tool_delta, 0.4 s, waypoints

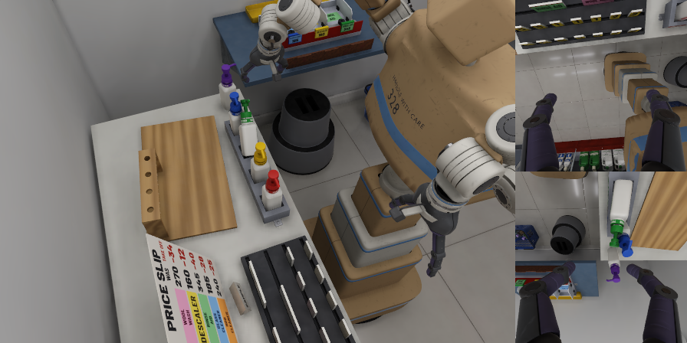R 14 725 833, -10 94 34, -96 0 -28, 75, tips 0 -46 146, 0 45 147. L 306 671 305, 0 100 0, -27 0 96, 126, tips 0 75 146, 0 -74 147. Base. Camera 1876, 0 83 56, 100 0 0

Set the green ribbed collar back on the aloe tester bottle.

R500500500500500499501t500500500i500500500 L500500500500500500500 B504542404
